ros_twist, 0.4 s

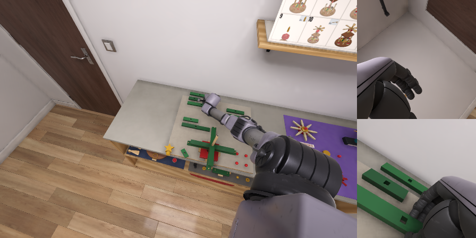R 361 -745 34, 14 3 -99, 30 -96 1, 20, tips 15 28 124, 22 63 125, 5 63 125, -11 40 63, -27 38 57. L 478 294 345, 69 8 -72, -73 12 -68, 42, tips 15 -18 124, 23 -76 125, 5 -75 125, -13 -76 122, -34 -76 109. Base. Head -60 58. Camera 195 -61 894, 27 -47 -84, -87 -50 0

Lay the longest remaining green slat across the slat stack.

right_twist: {linear: {x: 0.000, y: -0.001, z: 0.069}, angular: {x: 0.00, y: 0.00, z: 0.00}}
right_gripper: {position: 0.005}
right_thumb: {thumb_x: -0.002, thumb_y: -0.020, thumb_z: 0.011}
right_index: {index_x: 0.000, index_y: 0.008, index_z: 0.004}
right_middle: {middle_x: 0.000, middle_y: 0.007, middle_z: 0.006}
right_ring: {ring_x: 0.000, ring_y: 0.000, ring_z: -0.011}
right_little: {little_x: 0.000, little_y: 0.000, little_z: -0.006}
left_twist: {linear: {x: 0.000, y: 0.000, z: 0.000}, angular: {x: 0.00, y: 0.00, z: 0.00}}
left_gripper: {position: 0.042}
left_thumb: {thumb_x: 0.000, thumb_y: 0.000, thumb_z: 0.000}
left_index: {index_x: 0.000, index_y: 0.000, index_z: 0.000}
left_middle: {middle_x: 0.000, middle_y: 0.000, middle_z: 0.000}
left_ring: {ring_x: 0.000, ring_y: 0.000, ring_z: 0.000}
left_little: {little_x: 0.000, little_y: 0.000, little_z: 0.000}
cmd_vel: {linear: {x: 0.000, y: 0.000}, angular: {z: 0.000}}
head: {pan: 0.00, tilt: 0.00}
